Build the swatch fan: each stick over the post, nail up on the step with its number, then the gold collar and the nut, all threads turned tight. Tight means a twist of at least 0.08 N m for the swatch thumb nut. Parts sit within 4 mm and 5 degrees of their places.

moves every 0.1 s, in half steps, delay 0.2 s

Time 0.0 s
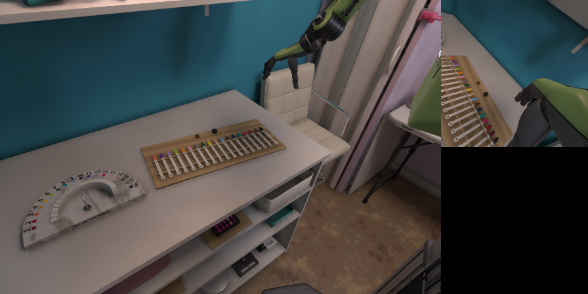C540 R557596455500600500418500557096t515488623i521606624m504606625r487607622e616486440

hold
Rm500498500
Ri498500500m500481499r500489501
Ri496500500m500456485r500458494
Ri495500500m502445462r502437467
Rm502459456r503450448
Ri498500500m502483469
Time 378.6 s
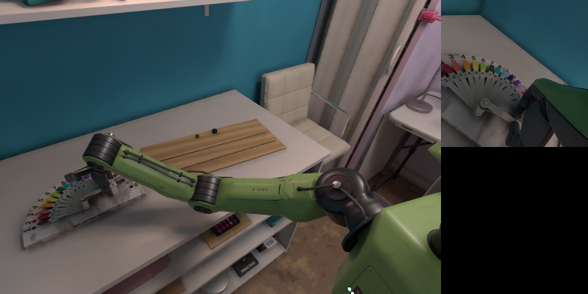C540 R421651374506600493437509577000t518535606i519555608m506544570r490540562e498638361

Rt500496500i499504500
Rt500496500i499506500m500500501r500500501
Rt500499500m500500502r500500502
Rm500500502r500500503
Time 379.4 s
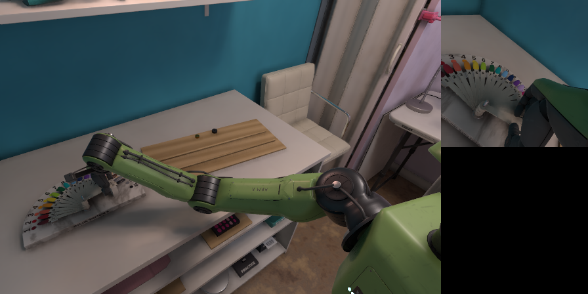C540 R420652374506600493437509577006t518532606i518562608m506544573r490540565e498638361

R500488500m500500501
R500482500
R504480505t500496500i500504499
R521486534504514503500t499493501i499506499
R538496566508528503500
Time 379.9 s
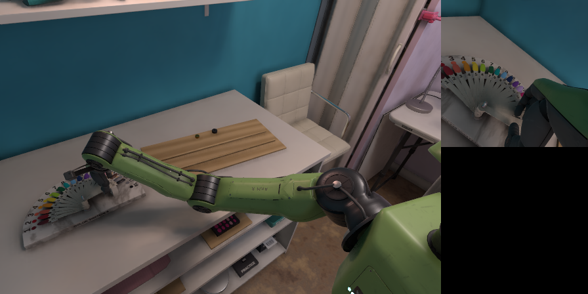C540 R421650374506600493437509577006t518532606i518562608m506543574r490540566e497637361

R547504584509534500500t500497500
R545506585506534499500
R542508582505536496500
R540510583501536493500
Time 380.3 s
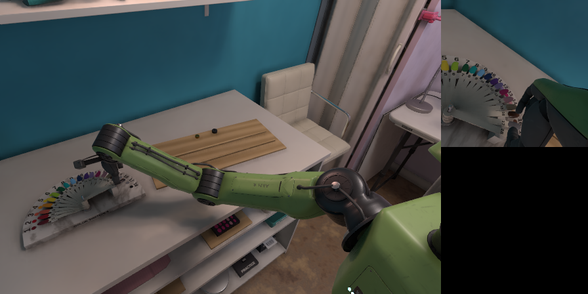C540 R428648388504600497452505588015t517526607i517568607m506544574r490540566e502637371

R537514582497534490500
R536516580495534489500
R539518577495534489500
R544516572496534491500
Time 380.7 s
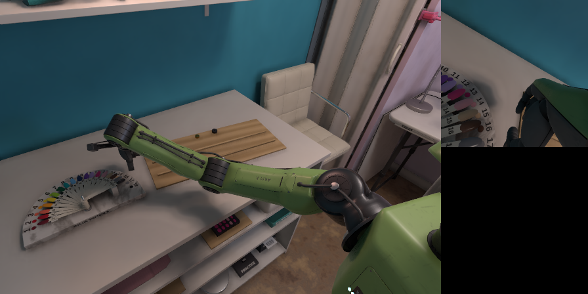C540 R436651405508600495477507597015t517526606i517568607m506544574r490540566e504632378

R548514572497534493500
R550512571497536493500
R554510571499536494500
R558506570502534495500
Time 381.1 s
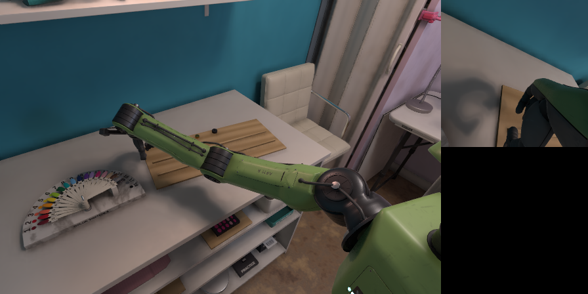C540 R445654421513598488503512599015t517526606i517568607m506544574r490540566e506627384

R562502570502534495500
R566498568502536495500
R569496565502536495500
R567496556500534496500
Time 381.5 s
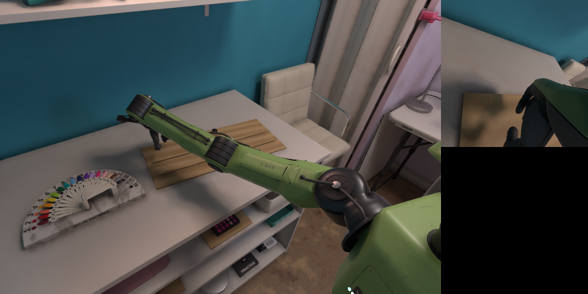C540 R457655436513598485529511595015t517526606i517568607m506544574r490540566e510622390

R543498535501522497500
hold
hold
R499500498
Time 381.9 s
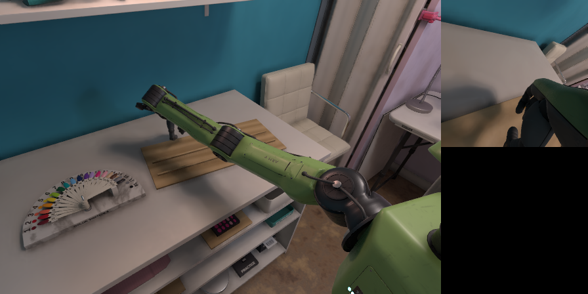C540 R468655446512598482547510587015t517526606i517568607m506544574r490540566e512619393

B499500500
B490500500
B475500499
B461500498
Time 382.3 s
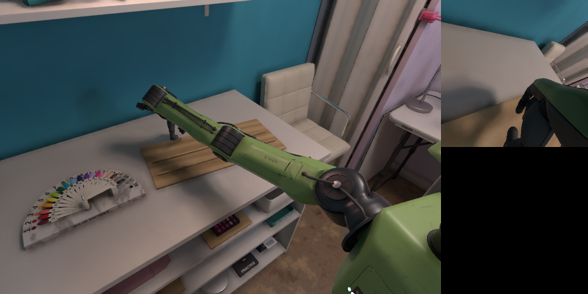C540 R468655446512598483547510588015t517526606i517568607m506544574r490540566e514619394

B455500498
B458500498
B470500499
hold
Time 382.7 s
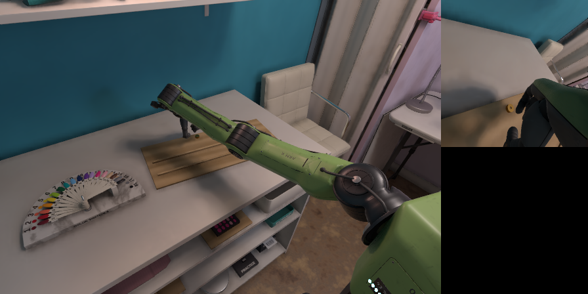C540 R485655452512598483547510587015t517526606i517568607m506544574r490540566e531619399

hold
hold
R499500498
hold
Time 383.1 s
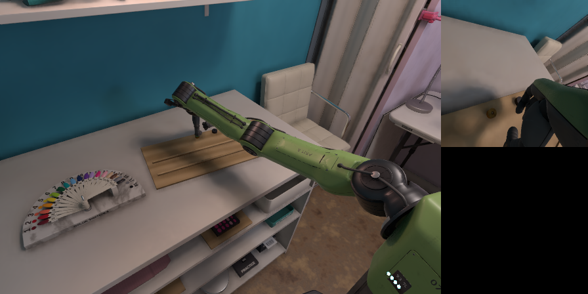C540 R489655454512598483548510587015t517526606i517568607m506544574r490540566e534619400

hold
hold
hold
hold
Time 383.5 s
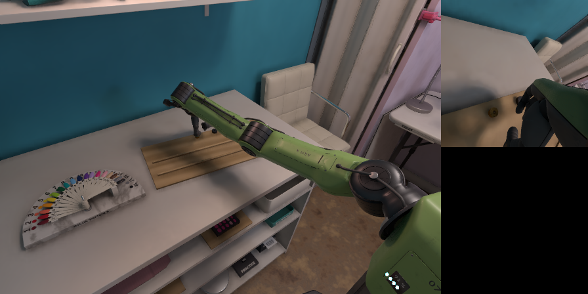C540 R489655454512598483548510587015t517526606i517568607m506544574r490540566e534619400

R500500500503500501500
R491504509510504506500
R484508517519508513500
R479508521525510515500
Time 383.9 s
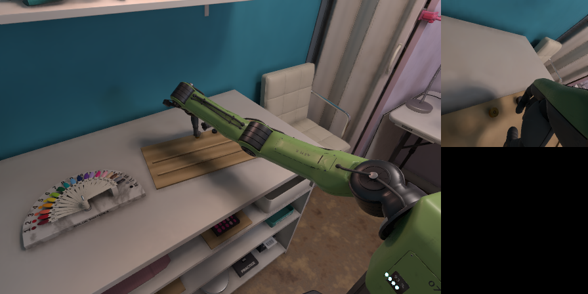C540 R489655454511598484548509587015t517526606i517568607m506544574r490540566e534619400

R480510518525510515500
R487520511518506509500
R495528503
R498530501502500499500
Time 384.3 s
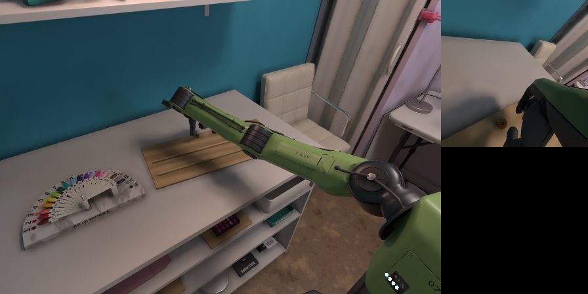C540 R485657459501600500553500584015t517526606i517568607m506544574r490540566e535623400

R500528500499502498500
R502522499
R500514500
R499506498
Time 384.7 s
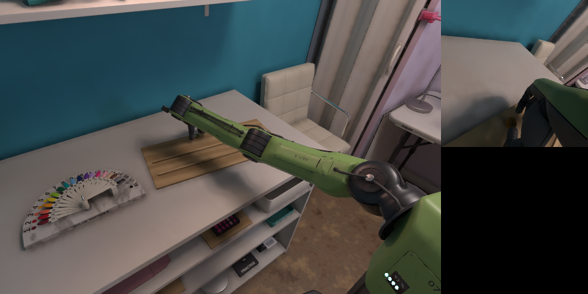C540 R484663459501600502554498584015t517526606i517568607m506544574r490540566e535625400

R499502498
hold
R500500500
Rt500504500i500496500
